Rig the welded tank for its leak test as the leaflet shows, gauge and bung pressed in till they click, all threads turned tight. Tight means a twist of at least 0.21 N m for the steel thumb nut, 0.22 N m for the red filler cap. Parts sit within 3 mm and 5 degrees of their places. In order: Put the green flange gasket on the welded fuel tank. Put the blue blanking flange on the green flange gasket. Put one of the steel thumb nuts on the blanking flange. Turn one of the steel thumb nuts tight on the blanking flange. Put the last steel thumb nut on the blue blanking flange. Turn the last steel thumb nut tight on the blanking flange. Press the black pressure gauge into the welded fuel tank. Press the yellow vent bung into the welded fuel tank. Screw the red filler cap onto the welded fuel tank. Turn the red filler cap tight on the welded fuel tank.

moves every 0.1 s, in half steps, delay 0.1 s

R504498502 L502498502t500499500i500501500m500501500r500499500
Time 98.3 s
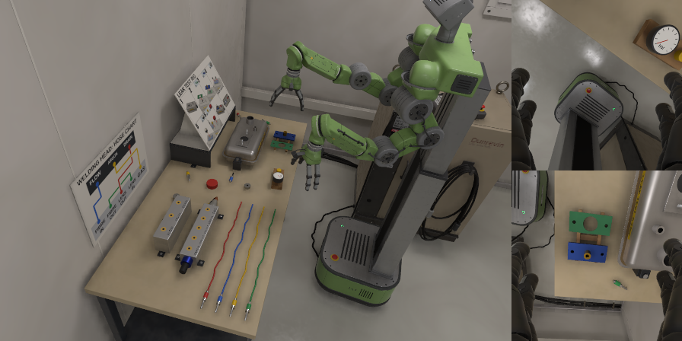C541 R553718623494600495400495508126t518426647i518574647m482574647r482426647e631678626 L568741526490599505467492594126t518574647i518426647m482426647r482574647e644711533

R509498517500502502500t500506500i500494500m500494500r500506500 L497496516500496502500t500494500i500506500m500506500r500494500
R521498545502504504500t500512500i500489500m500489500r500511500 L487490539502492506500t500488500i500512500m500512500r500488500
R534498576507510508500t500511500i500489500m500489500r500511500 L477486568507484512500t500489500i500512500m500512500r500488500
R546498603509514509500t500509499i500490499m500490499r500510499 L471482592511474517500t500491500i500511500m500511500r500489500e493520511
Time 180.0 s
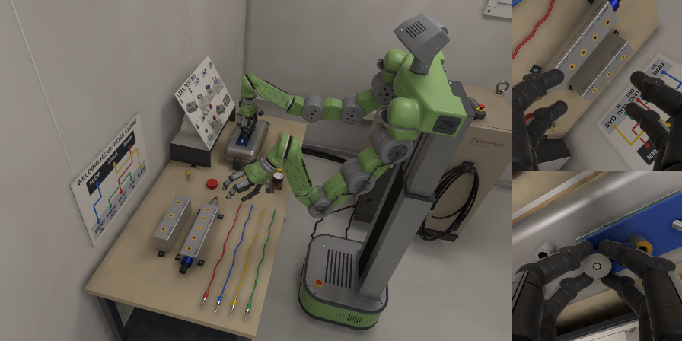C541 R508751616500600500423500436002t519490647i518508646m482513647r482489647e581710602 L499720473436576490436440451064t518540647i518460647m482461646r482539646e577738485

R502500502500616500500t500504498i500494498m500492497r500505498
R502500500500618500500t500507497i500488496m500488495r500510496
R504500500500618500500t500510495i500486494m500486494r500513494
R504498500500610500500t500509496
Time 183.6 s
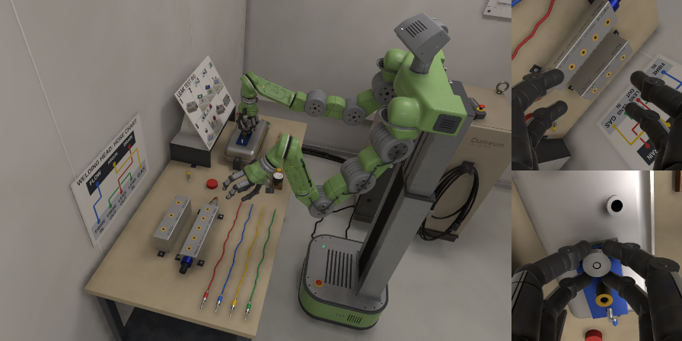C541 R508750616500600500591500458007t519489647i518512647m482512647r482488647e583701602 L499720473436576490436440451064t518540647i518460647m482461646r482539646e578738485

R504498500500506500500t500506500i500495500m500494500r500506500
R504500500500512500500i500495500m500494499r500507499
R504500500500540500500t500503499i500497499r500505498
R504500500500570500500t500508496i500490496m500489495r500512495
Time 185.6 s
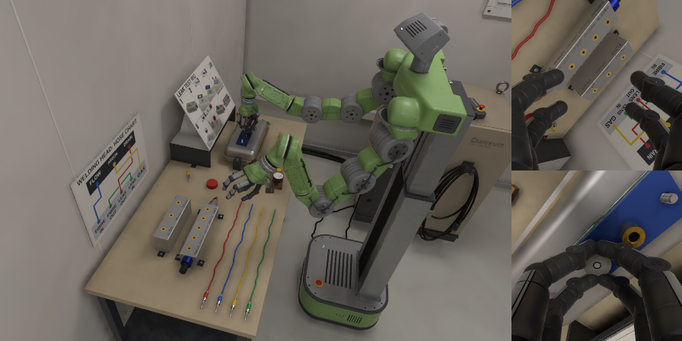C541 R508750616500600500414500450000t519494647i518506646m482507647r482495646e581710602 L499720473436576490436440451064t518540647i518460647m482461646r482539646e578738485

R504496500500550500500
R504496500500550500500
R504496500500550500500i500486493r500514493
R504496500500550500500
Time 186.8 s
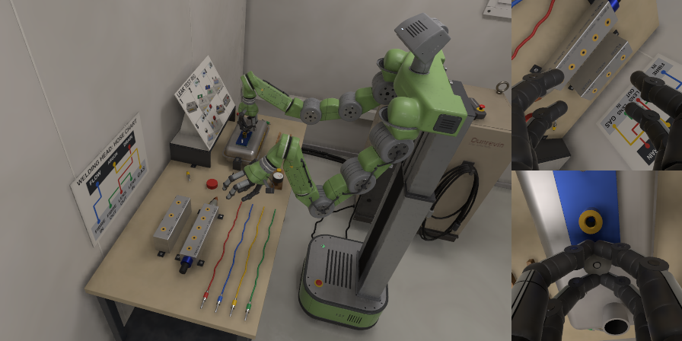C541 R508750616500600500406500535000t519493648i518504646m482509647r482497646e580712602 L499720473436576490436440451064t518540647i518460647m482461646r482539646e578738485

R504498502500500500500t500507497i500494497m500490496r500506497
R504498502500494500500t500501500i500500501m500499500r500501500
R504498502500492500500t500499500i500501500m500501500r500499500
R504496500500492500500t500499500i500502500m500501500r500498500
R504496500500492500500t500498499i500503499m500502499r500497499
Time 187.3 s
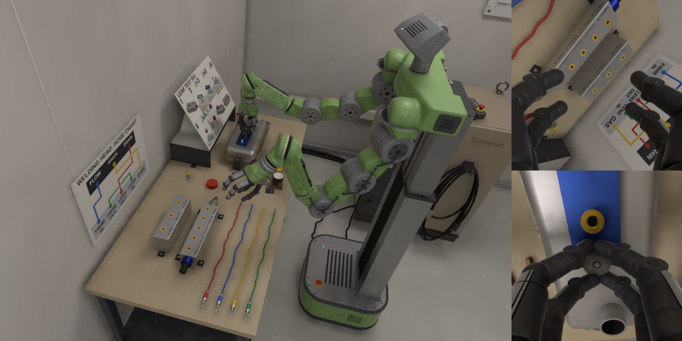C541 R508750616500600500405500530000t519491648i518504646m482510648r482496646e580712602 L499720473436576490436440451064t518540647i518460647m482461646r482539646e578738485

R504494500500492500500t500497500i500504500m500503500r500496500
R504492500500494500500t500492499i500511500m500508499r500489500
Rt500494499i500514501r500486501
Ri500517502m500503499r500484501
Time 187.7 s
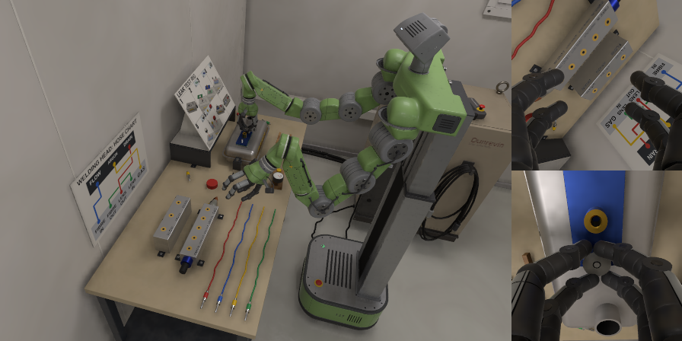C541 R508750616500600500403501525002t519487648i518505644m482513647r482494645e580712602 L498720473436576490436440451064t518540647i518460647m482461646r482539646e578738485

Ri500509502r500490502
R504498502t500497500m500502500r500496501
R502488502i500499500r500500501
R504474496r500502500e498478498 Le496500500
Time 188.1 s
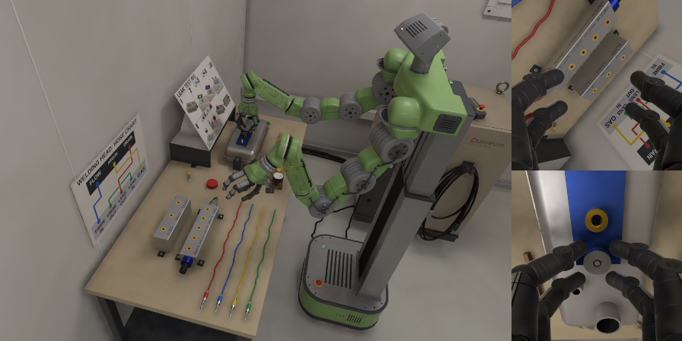C541 R508749616500600500403501525023t519482647i518520647m482518647r482479647e580711602 L499720473436576490436440451064t518540647i518460647m482461646r482539646e578738485

R505464478500492502500e501468488 Le494500500
R508464456500480500500e505464478 Le494500500
R507470432500446500500e508456466 Le494500500
R508478418500410500500e512456461 Le494500500
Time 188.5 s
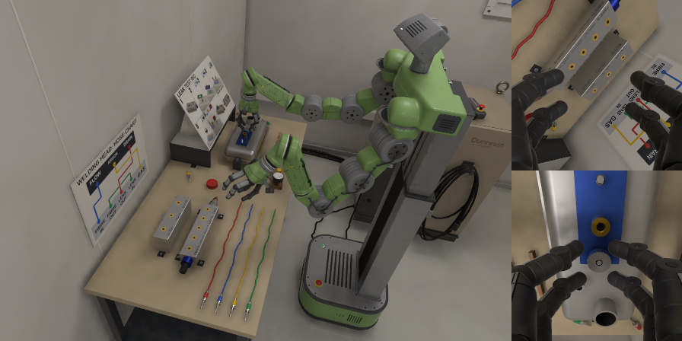C541 R508744612500600500402500519023t519480647i518519646m482519647r482481647e581706600 L499720473436576490436440451064t518540647i518460647m482461646r482539646e578738485

R506490418500392500500e510470460
R505496428500390500500t500501500e506478464 Le498498502
R507502436500390500500
R507506440500390500500
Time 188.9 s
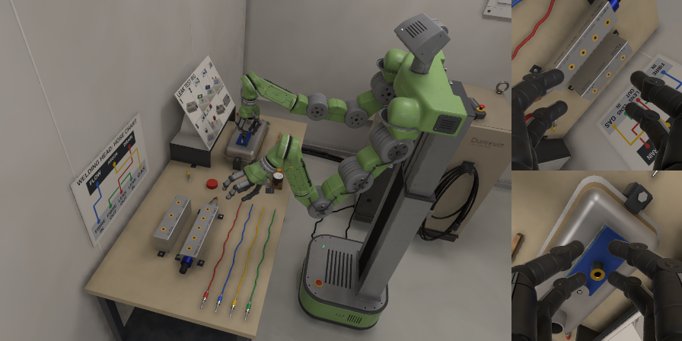C541 R509741595500600500413500450023t519481647i518519646m482519647r482481647e583699592 L499720473436576490436440451064t518540647i518460647m482461646r482539646e577738485

R507508442500390500500
R507510444500390498500
R507512446498390498500
R504512450498390500500
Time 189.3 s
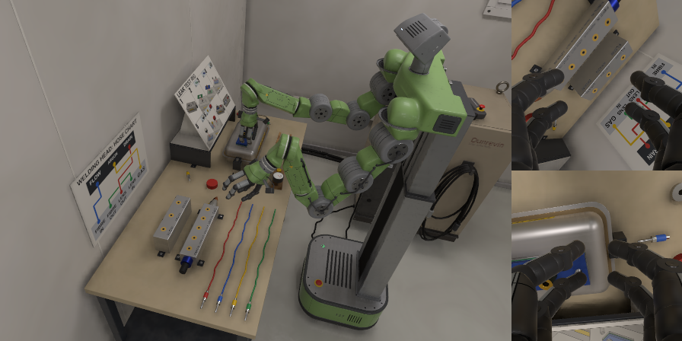C541 R509743583500600501475501403022t519481647i518519646m482519647r482481647e585697586 L499720473436576490436440451064t518540647i518460647m482461646r482539646e577738485

R504516452500388502500
R504518450500390502500
R506520450500390500500e499506476
R506520450500390500500e497512476
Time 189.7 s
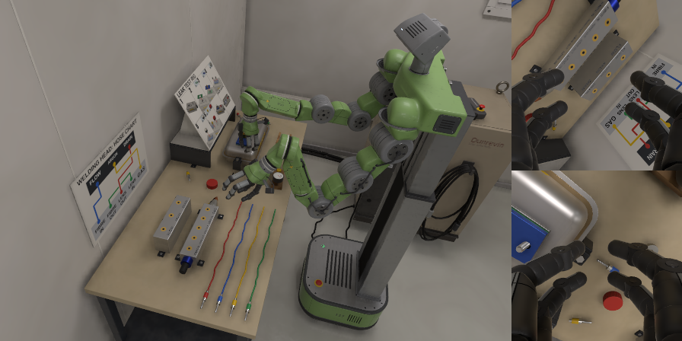C541 R509747572500600501552500414022t519481647i518519646m482519647r482481647e586696581 L498720473436576490436440451064t518540647i518460647m482461646r482539646e577738485

R506524450500390500500e497514478
R504526450498390500500e497508478
R506530448498388500500e497514476
R507534446498388500500
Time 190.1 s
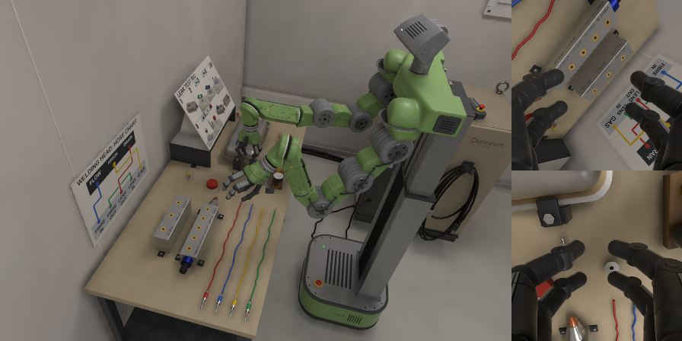C541 R510752561500600501597500477022t519481647i518519646m482519647r482481647e585698576 L498720473436576490436440451064t518540647i518460647m482461646r482539646e577738485

R507542442500390502500
R505546440500394502500e497516470
R506550448498418502500e495528474 Le504498502
R504542460498448502500e495526482
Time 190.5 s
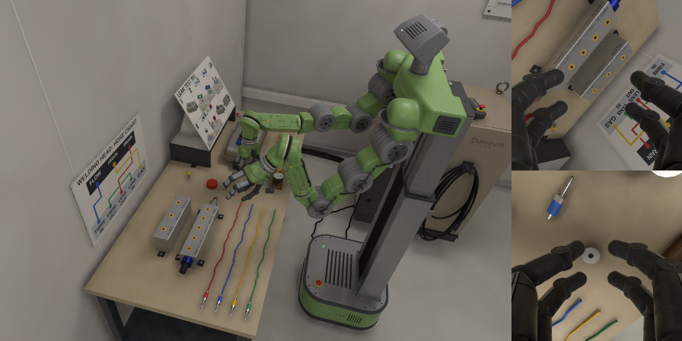C541 R510761549500600501585499553022t519481647i518519646m482519647r482481647e585700570 L499720473436576490436440451064t518540647i518460647m482461646r482539646e577738485

R505528478498476502500
R504516492
hold
R502500500500500500500
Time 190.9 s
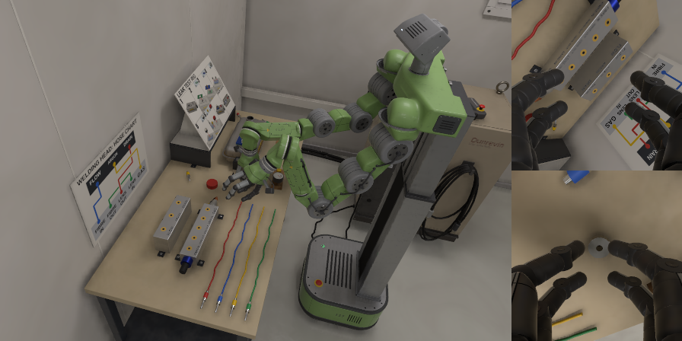C541 R511767543500600500569500572022t519481647i518519646m482519647r482481647e584704567 L498720473436576490436440451064t518540647i518460647m482461646r482539646e577738485

hold
R504498502
hold
hold
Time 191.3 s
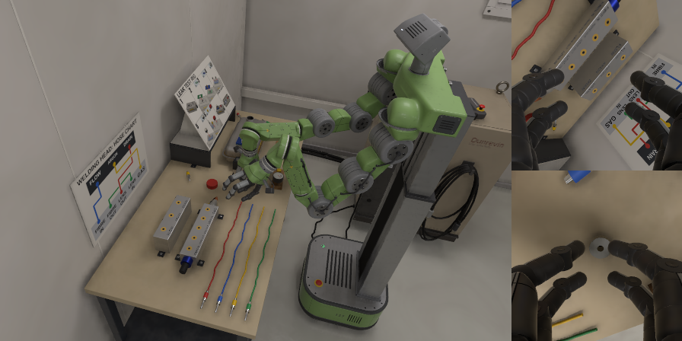C541 R511768543500600500569500572022t519481647i518519646m482519647r482481647e584704567 L498720473436576490436440451064t518540647i518460647m482461646r482539646e577738485

hold
hold
hold
R502498502
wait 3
R504512504
R506528506
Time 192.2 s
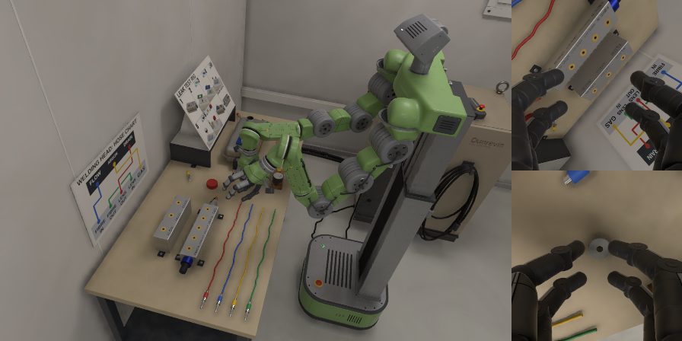C541 R511768543500600500569500572022t519481647i518519646m482519647r482481647e584704567 L498720473436576490436440451064t518540647i518460647m482461646r482539646e577738485

R506536508
R504534506
R504528504
R504520502
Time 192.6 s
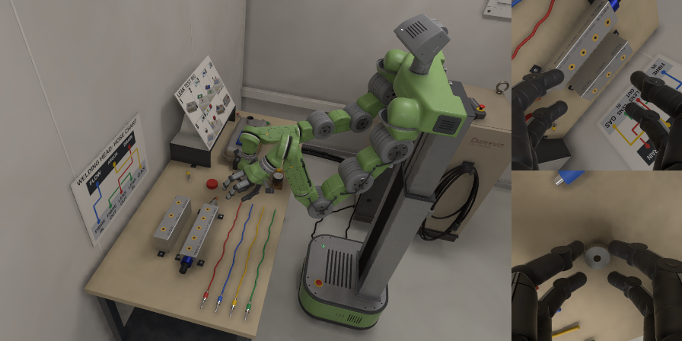C541 R511774544500600500569500572022t519481647i518519646m482519647r482481647e584707568 L498720473436576490436440451064t518540647i518460647m482461646r482539646e577738485

R504510502
R504506502
hold
hold
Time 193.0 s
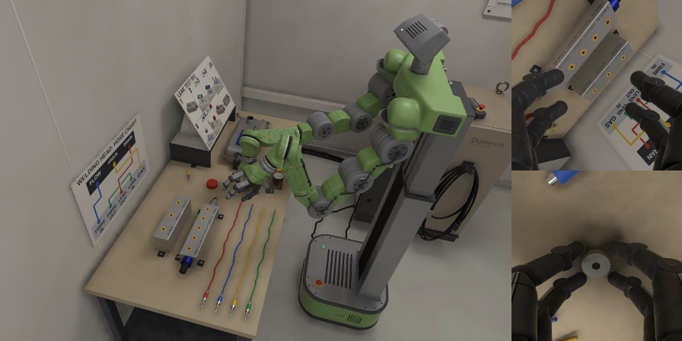C541 R511778544500600500569500572022t519481647i518519646m482519647r482481647e585709568 L498720473436576490436440451064t518540647i518460647m482461646r482539646e577738485

hold
Rt500505500i500496500m500495500r500506500
hold
Rt500505500i500496500m500494500r500506500
Rt500505500i500495500m500494500r500506500
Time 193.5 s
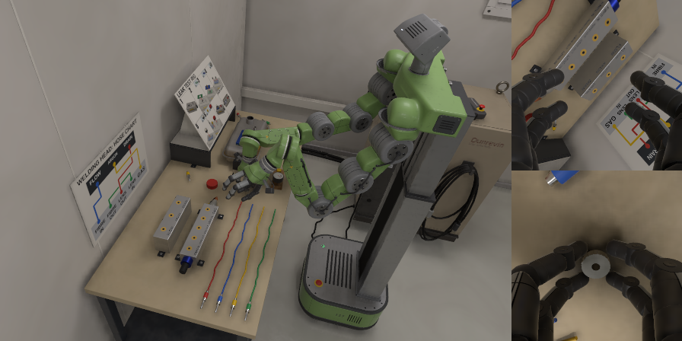C541 R511778544500600500569500572014t519486647i518516646m482515647r482486647e585709568 L498720473436576490436440451064t518540647i518460647m482461646r482539646e577738485

Rt500505500m500494500r500506500
Rt500505500i500495500m500494500r500506500
Rt499506500i500495500m500499499r500501499
Rt499506500i500495500
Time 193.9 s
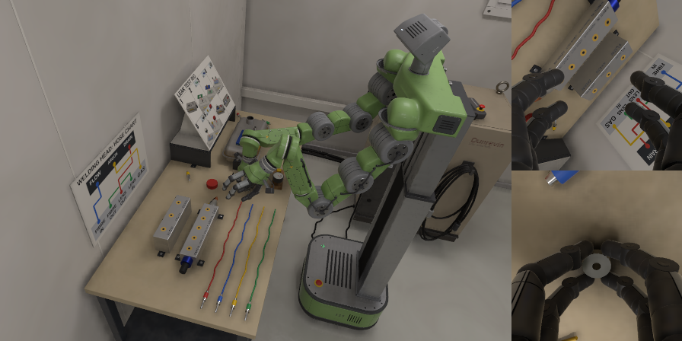C541 R511778544500600500569500572006t519490647i518512646m482511648r482490648e585709568 L498720473436576490436440451064t518540647i518460647m482461646r482539646e577738485

Rt499502499i500499500m500496499r500504499
Rt500504497i500494497m500490497r500509497
Rt500506496i500491495m500487495r500512495
Rt500507497i500491496m500487495r500512495
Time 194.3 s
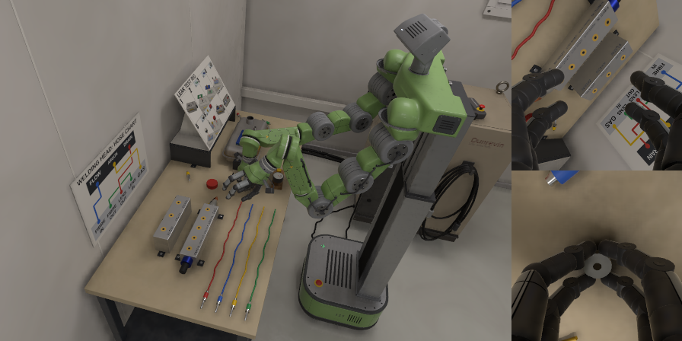C541 R511778544500600500569500572001t519493647i518509647m482510647r482492647e585709568 L498720473436576490436440451064t518540647i518460647m482461646r482539646e577738485

R502490504
R502476508
R501462516500510502500
R503452528500528500500t499506497i500491496m500489495
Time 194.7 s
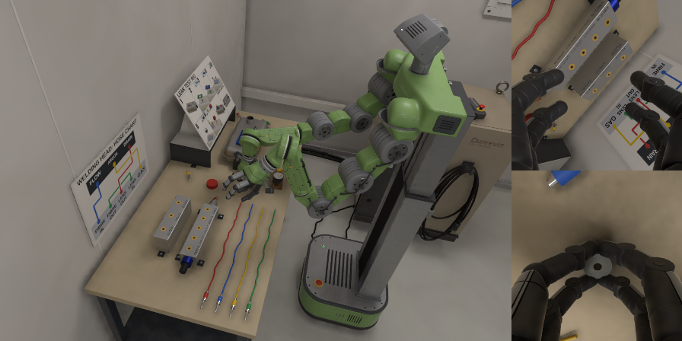C541 R511776545500600500569500572000t519494646i518508646m482508646r482494646e585708568 L498720473436576490436440451064t518540647i518460647m482461646r482539646e577738485

R502450534500556500500r500511495
R500456534500586500500t499507497i500490496m500488495r500512495
R500464534500604500500t500508496i500488495m500486494r500514494
R500468532500610498500
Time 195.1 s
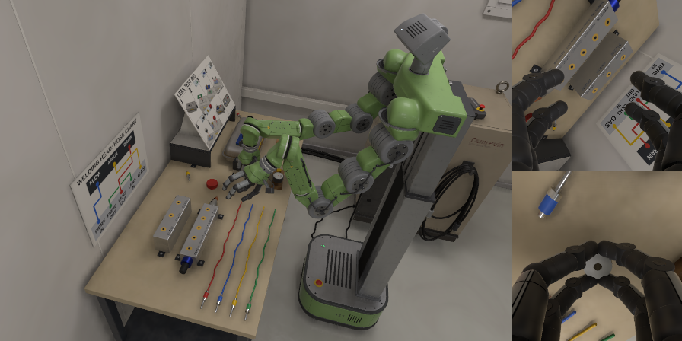C541 R511767551499600500591501542000t519495646i518508646m482507646r482494646e586708571 L499720473436576490436440451064t518540647i518460647m482461646r482539646e577738485

R503470530500610498500
R501472528500610500500
R501476526500610500500
R501476526500610498500
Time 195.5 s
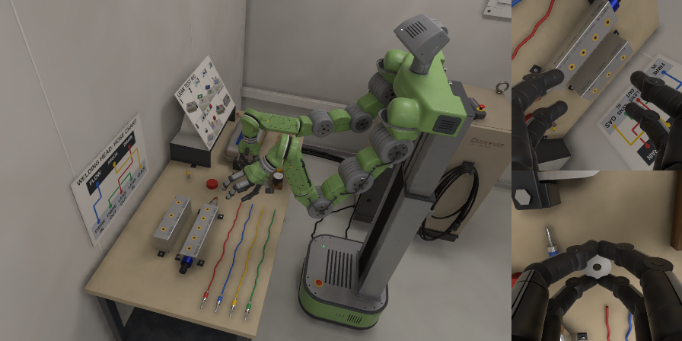C541 R510761557500600500593500464000t519496645i518507645m482507646r482494646e586709574 L498720473436576490436440451064t518540647i518460647m482461646r482539646e577738485

R501476526500610498500
R501478526500610500500
R503480526500610500500
R503480526500610500500
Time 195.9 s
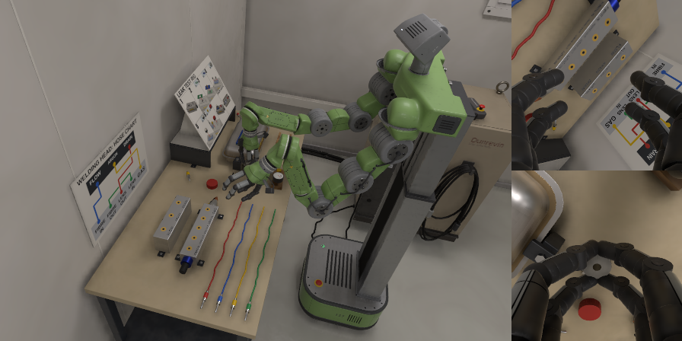C541 R510756562500600500540500408000t519496645i518507645m482507646r482494646e585710576 L498720473436576490436440451064t518540647i518460647m482461646r482539646e577738485

R501480526500610500500
R501482526500612500500
R501482526500612498500
R503482528500610498500
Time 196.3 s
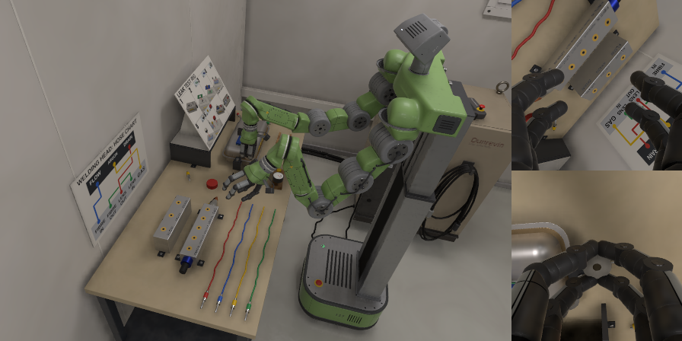C541 R510752567500600500462500407000t519496645i518507645m482507646r482494646e584711579 L499720473436576490436440451064t518540647i518460647m482461646r482539646e577738485

R501482528500610500500e493492514
R503484528500610500500e499484514 Le500498502
R503482530500610500500e499482514
R503482530500610500500e499482514 Le498500500
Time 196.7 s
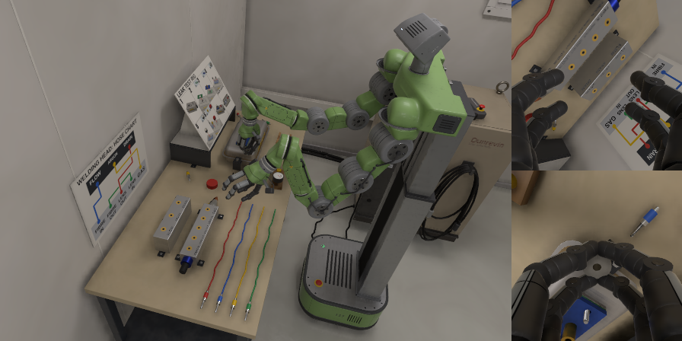C541 R510749573501600500407500462000t519496645i518507645m482507646r482494646e583710581 L498720473436576490436440451064t518540647i518460647m482461646r482539646e577738485

R503484530500610500500e497490514
R500484532500610500500e493500516
R500484534500610500500e493502516
R500484536500606500500
